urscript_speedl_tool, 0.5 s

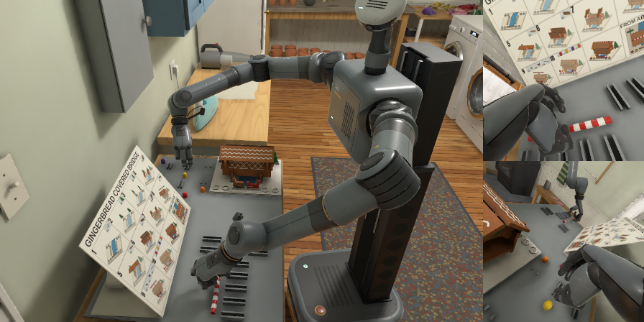R -212 758 1119, 0 100 -1, 12 -1 -99, 24, tips 17 27 123, 25 67 125, 6 67 124, -13 40 67. L -86 824 632, 8 98 20, 97 -12 19, 12, tips 17 -27 108, 26 -66 109, 6 -44 75, -13 -40 67. Base. Camera 1638, 0 56 83, 100 1 0

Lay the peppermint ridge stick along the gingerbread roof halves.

speedl(in_tool([0.000, 0.000, 0.000, 0.00, 0.00, 0.00]), a=5) # right
rq_move(193) # right
set_thumb([0.000, 0.000, 0.000]) # right
set_index([0.000, 0.000, 0.000]) # right
set_middle([0.000, 0.000, 0.000]) # right
set_ring([0.000, 0.000, 0.000]) # right
speedl(in_tool([-0.002, 0.018, 0.002, -0.05, 0.07, 0.00]), a=5) # left
rq_move(224) # left
set_thumb([0.000, 0.000, 0.000]) # left
set_index([0.000, 0.000, 0.000]) # left
set_middle([0.000, 0.000, 0.000]) # left
set_ring([0.000, 0.000, 0.000]) # left
set_base([0.000, 0.000, 0.000])
